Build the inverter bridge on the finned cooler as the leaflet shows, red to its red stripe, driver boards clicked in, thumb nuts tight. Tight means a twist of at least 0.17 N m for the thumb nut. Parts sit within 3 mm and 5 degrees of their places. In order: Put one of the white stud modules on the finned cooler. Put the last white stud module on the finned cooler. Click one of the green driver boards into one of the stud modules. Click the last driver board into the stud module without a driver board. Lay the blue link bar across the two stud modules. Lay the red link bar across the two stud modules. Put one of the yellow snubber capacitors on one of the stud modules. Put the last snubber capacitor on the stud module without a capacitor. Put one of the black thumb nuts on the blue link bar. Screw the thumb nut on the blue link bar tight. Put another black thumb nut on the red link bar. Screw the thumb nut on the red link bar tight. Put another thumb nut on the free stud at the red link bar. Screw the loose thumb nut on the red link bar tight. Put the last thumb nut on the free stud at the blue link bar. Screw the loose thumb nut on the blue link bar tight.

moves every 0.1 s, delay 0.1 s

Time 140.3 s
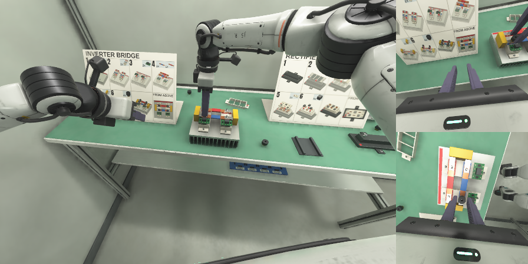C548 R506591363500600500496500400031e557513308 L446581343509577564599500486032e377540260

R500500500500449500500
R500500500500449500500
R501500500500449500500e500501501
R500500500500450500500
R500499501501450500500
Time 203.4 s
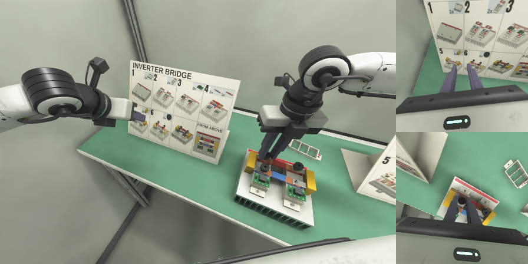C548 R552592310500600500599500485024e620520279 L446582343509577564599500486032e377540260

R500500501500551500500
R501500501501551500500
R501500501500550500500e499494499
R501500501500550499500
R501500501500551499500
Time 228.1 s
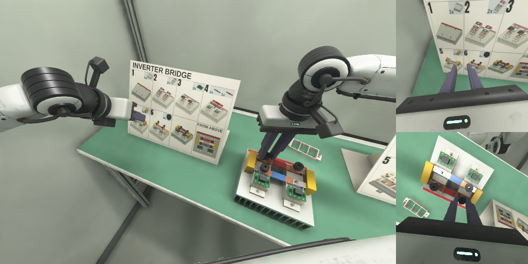C548 R552592310500600500401500517023e621523279 L446581343509577564599500486032e377540260

R500500500500551500500
R500500500500551500500
R500500500500551500500e499497500
R500500500500551500500
R500500500500551500500
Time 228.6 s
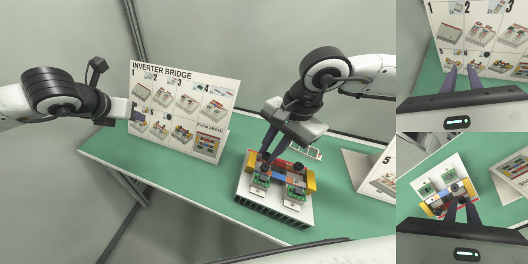C548 R552592310500600500460500591023e621522279 L446581343509577564599500486032e377540260

R500500500500551500500e499497500
R499500501500552500500
R499500501500552500500
R500500501500551500500
R500500501500551500500e499496500
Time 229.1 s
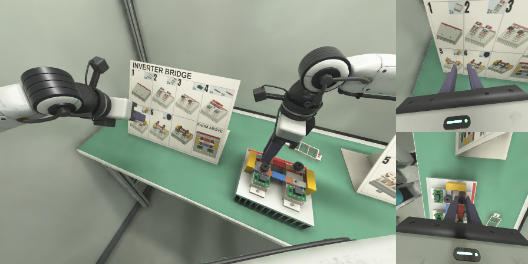C548 R552592310500600500554500584023e621521279 L446581343509577564599500486032e377540260

R500500501500551500500
R500500501500551500500
R500500501500552500500
R500500501500552500500e500496499
R500500501500551500500
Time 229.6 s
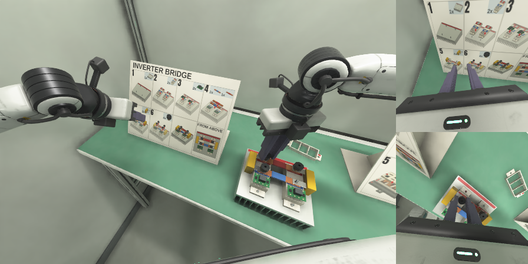C548 R552592310500600500600500501023e621520279 L446582343509577564599500486032e377540260

R500500501500551500500
R500500501500551500500
R500500501500550500500e500496499
R501500501500543500500
R501500501500536500500
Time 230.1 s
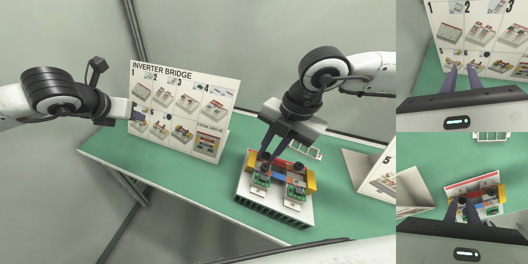C548 R552592310500600500559500419023e620518279 L446581343509577564599500486032e377540260

R500500500500533500500
R499500500500532500500
R499500500500532500500
R499500501500530500500e499495500
R500500501500520500500
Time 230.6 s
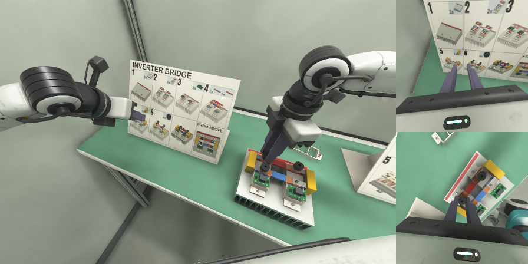C548 R552592310500600500502500400022e620518279 L446581343509577564599500486032e377540260

hold
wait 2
R500500501500501500514
R500500501500501500510
hold
hold
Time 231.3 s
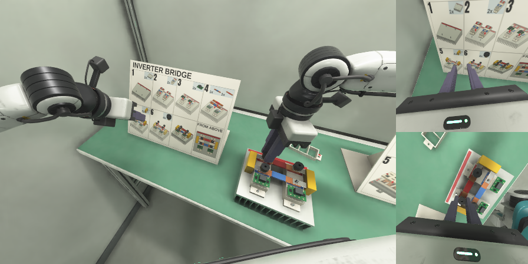C548 R552592310500600500491500400022e620517278 L446581343509577564599500486032e377540260

hold
hold
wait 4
R500500499
hold
hold
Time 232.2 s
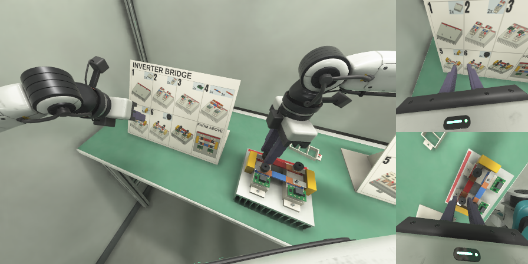C548 R552592310500600500490500400032e620517278 L446581343509577564599500486032e377540260

hold
R500492500 L499500486
R500484500500500500505 L499500471
R500477499 L498500458
R500474499500500500513 L498500452
R500477500 L498500459
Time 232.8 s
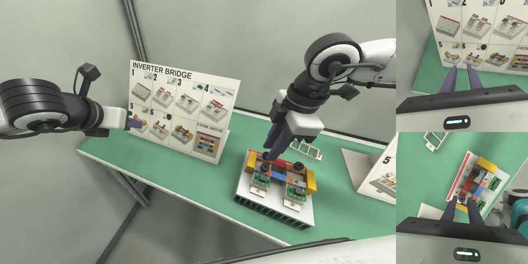C548 R552586310500600500490500400034e620515277 L446581332509576564599500486032e374540254

R500483500 L498501470
R500492501 L499501484
hold
R500500500
hold
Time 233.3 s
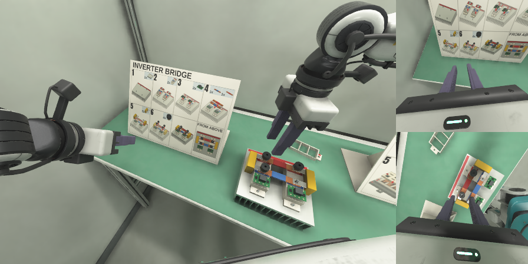C548 R552578310500600500490500400045e620513277 L445581318509576564599500486032e370540247

hold
hold
L501500500
L501500499
hold
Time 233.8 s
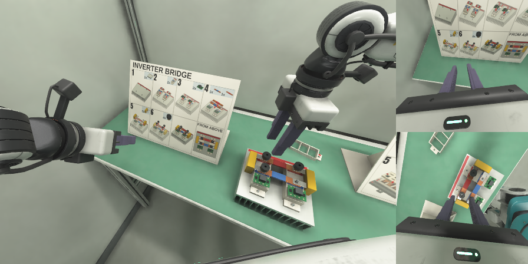C548 R552578310500600500490500400045e620513277 L445581318509577564599500486032e370540247

hold
hold
B499500503
B499500512
B500500525
R499500501 L499501500 B501500539
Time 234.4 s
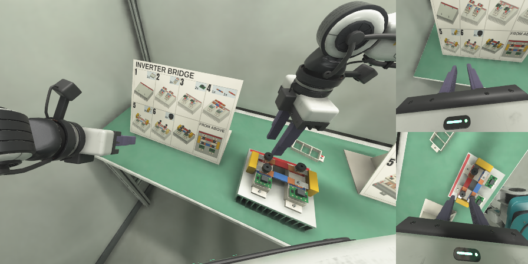C548 R552578310500600500490500400045e620513276 L445581318509577564599500486032e370540249

B500500550
R499500500 B500500559
R499500499 L499499499 B500500566
R499500500 B500500571
B500500573
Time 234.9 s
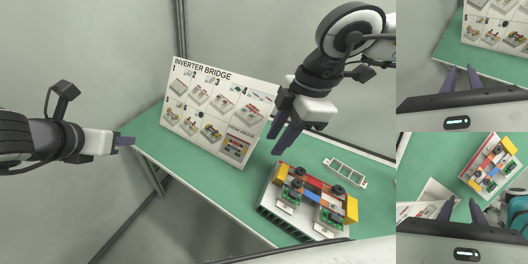C548 R552578310500600500490500400045e621513274 L445581318509577564599500486032e371540250

B500500572
B500500569
B500500564
B500500556
B500500545
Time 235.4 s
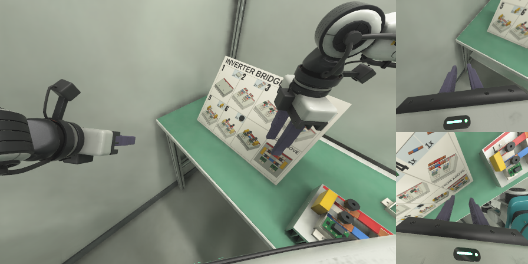C548 R552578310500600500490500400045e621513275 L445581318509577564599500486032e371540249

L501500500 B500500534
R501500500 B500500522
hold
R501500499 L501500501 B494500501
B484500501
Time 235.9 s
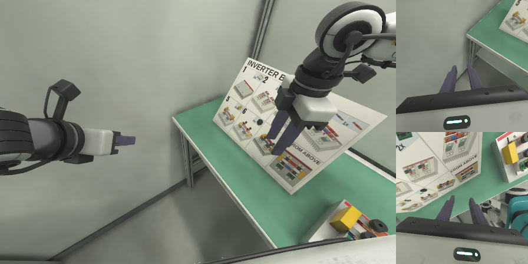C548 R552578310500600500490500400045e620513277 L445581318509577564599500486032e370540247

L501499498 B472500504
B462500507
R500499499 B453500508
B446499509
B440499509
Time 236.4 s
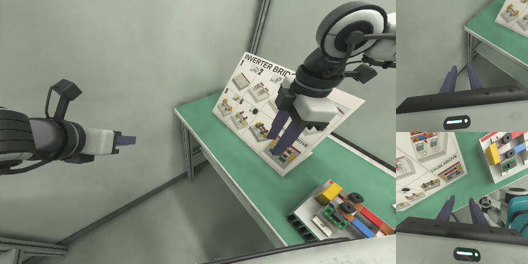C548 R552578310500600500490500400045e620513279 L445581318509577564599500486032e370540250

B437500510
B436500510
B437499510
B439499509
B444500509
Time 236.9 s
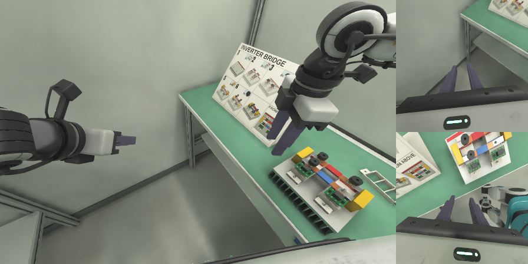C548 R552578310500600500490500400045e620513280 L445581318509577564599500486032e370540251

B451500508
B460500506
B470500505
B480500503
B491499501
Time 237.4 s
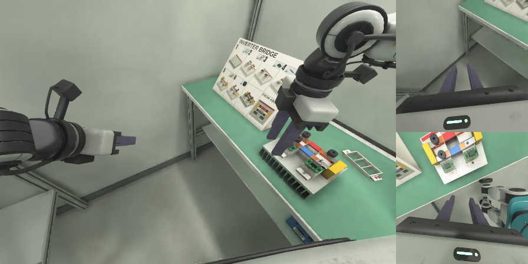C548 R552578310500600500490500400045e620513278 L445581318509576564599500486032e370540249

B499500497
B501500489
B500500479
R501500499 B500500470
B500500462
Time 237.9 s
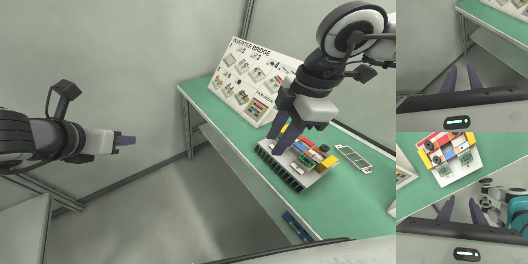C548 R552578310500600500490500400045e619513279 L445581318509577564599500486032e370540246

L501500501 B499500454
R501500500 L501500501 B499500446
B500500439
B500500434
R500500500 B500500430
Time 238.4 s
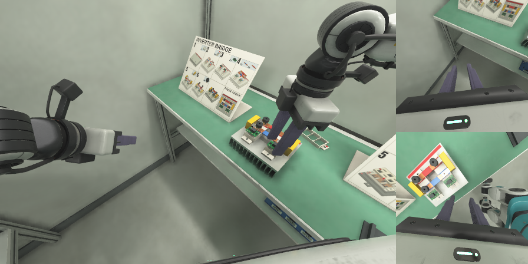C548 R553578310500600500490500400045e618514280 L445581318509577564599500486032e369540244

B500500426
B500500423
L501500500 B500500421
B500500421
L500500500 B500500422
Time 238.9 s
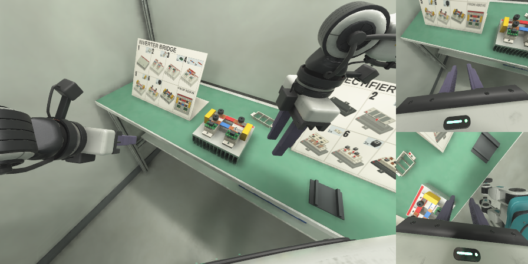C548 R553578310500600500490500400045e618514280 L446581318509577564599500486032e369540244

B500500423
B500500426
B500500430
B500500435
B500500441
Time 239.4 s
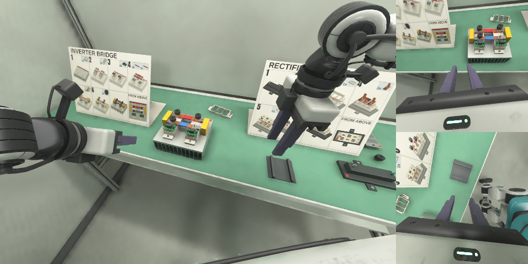C548 R553578310500600500490500400045e619514280 L446581318509577564599500486032e369540245

B500500448
B500500455
R499500500 L499500499 B500500463
B500500472
B500500481
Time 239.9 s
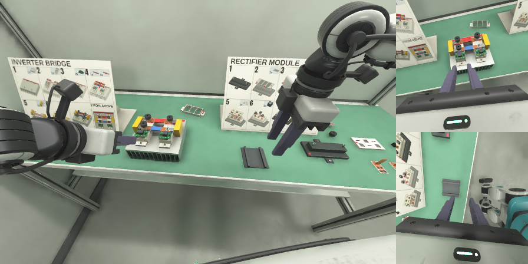C548 R553578310500600500490500400045e619514278 L445581318509577564599500486032e370540246

B500500490
R499500501 L499500500
hold
hold
hold
